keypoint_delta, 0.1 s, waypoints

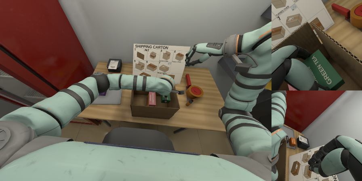R 222 259 305, -20 97 17, -74 -26 62, 0, tips 10 35 104, 18 41 105, 3 42 105. L 188 511 289, 21 95 -25, -13 -23 -96, 74, tips 13 2 104, 17 -84 106, 4 -84 105. Base. Camera 646, 0 84 55, 100 0 0

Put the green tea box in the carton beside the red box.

R502500500499500499499500500t500501499i500499500m500499499 L501553500500505515499497485t500481501i500512502m500506500 B500500500
